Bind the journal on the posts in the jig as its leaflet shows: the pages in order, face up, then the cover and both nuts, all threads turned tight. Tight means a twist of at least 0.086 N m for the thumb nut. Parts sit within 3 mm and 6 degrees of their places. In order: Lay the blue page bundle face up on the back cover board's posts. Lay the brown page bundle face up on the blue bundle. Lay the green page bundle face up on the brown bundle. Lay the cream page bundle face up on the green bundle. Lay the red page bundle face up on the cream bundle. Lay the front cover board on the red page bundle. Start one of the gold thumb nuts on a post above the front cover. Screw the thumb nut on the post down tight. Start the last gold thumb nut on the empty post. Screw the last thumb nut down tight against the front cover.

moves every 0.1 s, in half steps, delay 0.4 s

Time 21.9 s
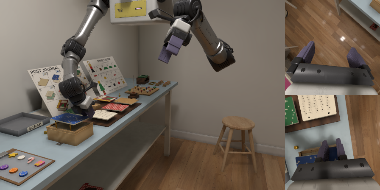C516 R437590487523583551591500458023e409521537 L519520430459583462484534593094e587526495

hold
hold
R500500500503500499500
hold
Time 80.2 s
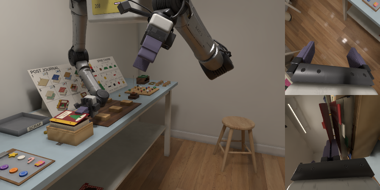C516 R426588481460514409506599513002e404532575 L499520385459583462485534593094e567527450

R498500499
R497500501
R499502502
hold
R502504501
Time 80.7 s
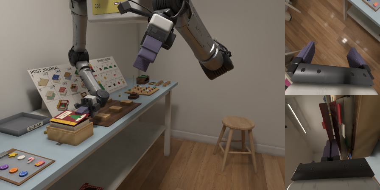C516 R426588481460514409506599513002e404532575 L499520385459583462485534593094e567527450

R500506500
hold
R500500500
hold
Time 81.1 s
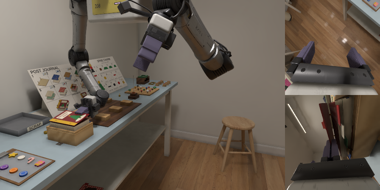C516 R426588481461514409506599513002e404532575 L499520385459583462485534593094e567527450

hold
R500498500501500498511
R500498500504500498500
R500496500506500497500
R501494498508498498500
R500496500505498499500
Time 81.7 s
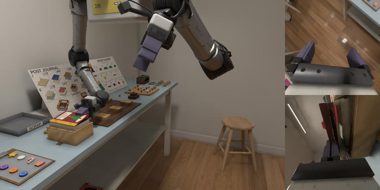C516 R426589481461514409506599513002e404532574 L499520385459583462485534593094e567527450

R500498500
hold
R502500501
R505498512500502500500
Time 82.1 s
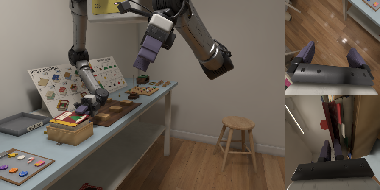C516 R426588481462520410508598518013e404531576 L499520385459583462485534593094e567527450

R509494524e496494511
R513488533
R512482535
R512482530
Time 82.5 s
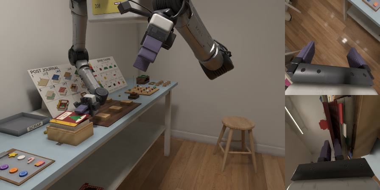C516 R426587481462520410508598518013e404531576 L499520385459583462485534593094e567527450

R510484522
R506490510
hold
hold
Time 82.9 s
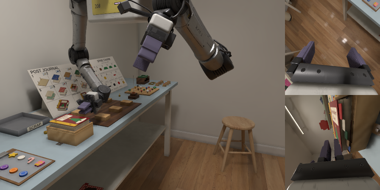C516 R429585487461520410509598518013e403529580 L499520385459583462485534593094e567527450

hold
R497482501
R494460503
R483442506
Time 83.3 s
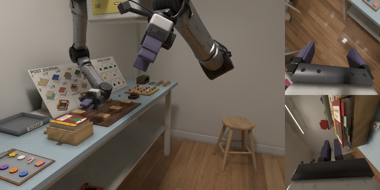C516 R430583490461520410508598518013e403528583 L499520385459583462485534593094e567527450

R472432509
R458432513e452462527
R450440515
R449454512
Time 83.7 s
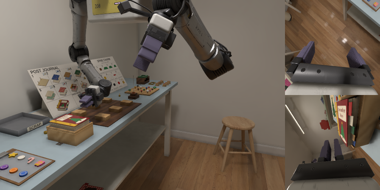C516 R428575491461520410509598518013e401525587 L499520385459583462485534593094e567527450

R456468512
R467480509
R477488507500500500500
R489494503
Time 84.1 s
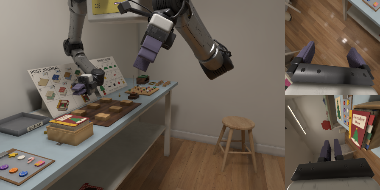C516 R420563493461520410509598518013e393519591 L499520385459583462485534593094e567526450

hold
hold
hold
hold
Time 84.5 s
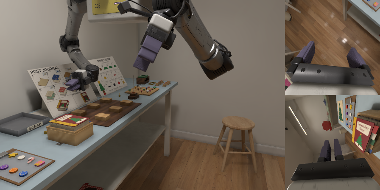C516 R413559495461520410509598519013e386513594 L499520385459583462485534593094e567526450

R501500498
R503498495497496498500
R507494488496492495500
R512492484495488493500e497500498
R517490480493484489500
R521486475491480488500e498500499
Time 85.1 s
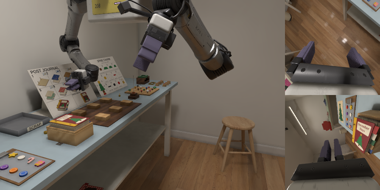C516 R413559495462520410509598518013e386513594 L499520385459583462485534593094e567526450

R523482472489476487500e500500500
R530482473491472483500e497500498
R532482473494470483500e493500496
R534482474496466484500e493500496
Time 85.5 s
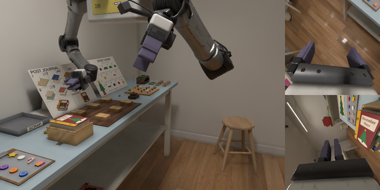C516 R416557491472518406513598514013e385513593 L499520385459583462485534593094e567527450

R539484477498462483500e493498496
R538488483503462483500e491498495
R538492487509460484500e491498495
R536498493514460487500e491498495
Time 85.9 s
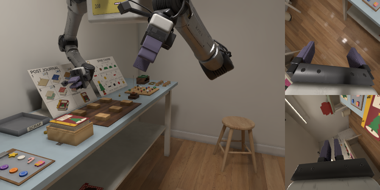C516 R423553485495514401522597512013e384513593 L499520385459583462485534593094e567527450

R531502499519460490500e490498494
R525510505525462494500e490498494
R519516511530466497500e491498492
R509522517537470501500e489498491
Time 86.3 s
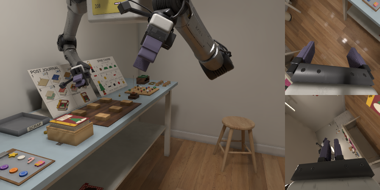C516 R431551481526516405529593524013e383513591 L499520385459583462485534593094e567527450

R495528520541474505500e490500494
R485532526543480509500e490500494
R476534530548486514500
R462532529548492517500
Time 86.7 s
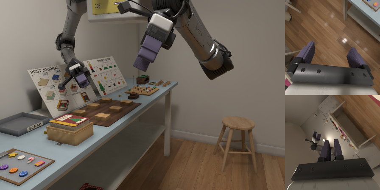C516 R436553483551532420523584549013e381512590 L499520385459583462485534593094e567526450

R452530530548498521500
R445526531546504524500
R438522531545510526500e498500496
R433516531542514527500e499502497
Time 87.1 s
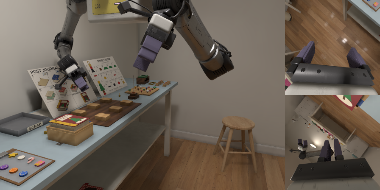C516 R432560488556560443509564577013e378512589 L499520385459583462485534593094e567527450

R436510530538518527500e498500496
R436504527535520527500e496500495
R437500528532520525500e496500495
R444498525527520525500e496500495
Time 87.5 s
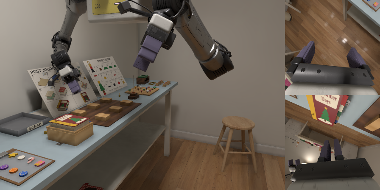C516 R419566495541585466505535594013e377512588 L499520385459583462485534593094e567527450

R449494524524520523500e496500495
R457490519518518520500e498500496
R462492517515516518500e498502496
R471492513513512514500e498502496
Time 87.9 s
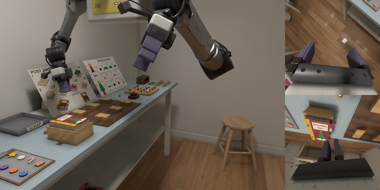C516 R407566501522596483514515598013e376511587 L499520385459583462485534593094e567527450

R478494510510510511500e499500497
R487496506506506506500e501500498
hold
R500500500
